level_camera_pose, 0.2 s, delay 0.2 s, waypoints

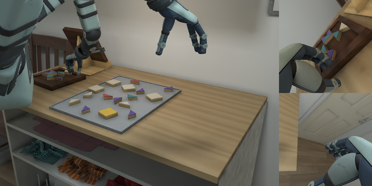R 93 162 660, 0 100 0, 96 0 30, 81, tips 13 -10 103, 18 89 104, 3 90 105, -11 90 102. L -299 419 1268, -14 98 11, 80 17 -57, 29, tips 12 -19 105, 20 -60 106, 5 -60 106, -8 -34 55. Base. Camera 499, 0 38 92, 100 0 0
R523541415500600500596500530081t500500500i500500500m500500500r500500500 L425605567486598511580517443029t500500500i500500500m500500500r500500500 B500500500

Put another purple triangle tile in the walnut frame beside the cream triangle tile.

L445605549490599508581512443029i500501500m500501500r500500499
